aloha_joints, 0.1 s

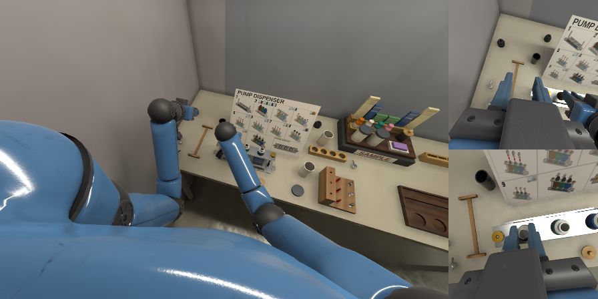R joints -43 27 82 -20 -86 40, 565 131 973, 50 0 -86, 1 -100 0, 19. L joints 17 9 133 11 -97 -9, 543 313 1122, 71 2 -71, 4 -100 0, 38. Torso joints 742. Base. Head 18 58. Camera 95 21 1653, 50 16 -85, 31 -95 0
[0.293, 0.156, 2.318, 0.185, -1.701, -0.158, 0.40, -0.750, 0.467, 1.432, -0.351, -1.500, 0.697, 0.20, 0.742, 0.000, 0.000, 0.000, 0.310, 1.017]

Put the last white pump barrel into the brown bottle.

[0.293, 0.156, 2.318, 0.185, -1.701, -0.158, 0.40, -0.749, 0.454, 1.407, -0.351, -1.463, 0.708, 0.14, 0.742, 0.000, 0.000, 0.000, 0.308, 1.017]
